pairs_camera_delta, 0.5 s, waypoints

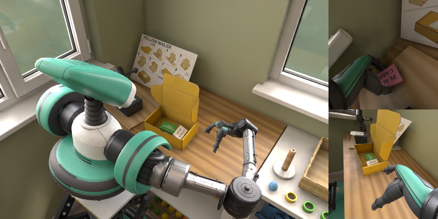R 214 139 1252, -41 72 56, -16 -66 73, 96, tips 15 -12 123, 24 105 124, 7 106 125, -10 40 66, -22 39 60. L -276 -113 1699, 3 75 67, 53 55 -64, 50, tips 15 -5 125, 23 -69 125, 6 -70 124, -10 -40 63, -21 -39 57. Base. Camera 1886, -1 -74 -67

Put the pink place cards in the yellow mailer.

R: thumb thumb_x=+0 thumb_y=+0 thumb_z=+0 index index_x=+0 index_y=+0 index_z=+0 middle middle_x=+0 middle_y=+0 middle_z=+0 ring ring_x=+0 ring_y=+0 ring_z=+0 little little_x=+0 little_y=+0 little_z=+0 | L: position x=+1 y=-40 z=-39 rotation rx=+0.1 ry=+0.3 rz=+0.3 grip=-15 thumb thumb_x=+4 thumb_y=-48 thumb_z=-11 index index_x=-2 index_y=+25 index_z=-8 middle middle_x=+0 middle_y=+21 middle_z=-8 ring ring_x=+0 ring_y=-1 ring_z=-5 little little_x=+0 little_y=-1 little_z=-3 | base forward=+0 left=+0 turn_left=+0.0
